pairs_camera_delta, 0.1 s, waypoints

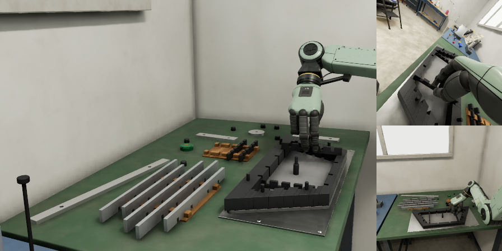R 332 51 1174, 5 98 18, -44 18 -88, 2, tips 19 44 148, 31 65 150, 8 65 150, -14 52 67. Base. Camera 417, -4 -97 -25

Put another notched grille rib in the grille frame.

position x=+2 y=+1 z=+4 rotation rx=+0.7 ry=+0.0 rz=+0.0 grip=-1 thumb thumb_x=+2 thumb_y=+16 thumb_z=-6 index index_x=-3 index_y=-10 index_z=-4 middle middle_x=-1 middle_y=-8 middle_z=-4 ring ring_x=+0 ring_y=+0 ring_z=+0
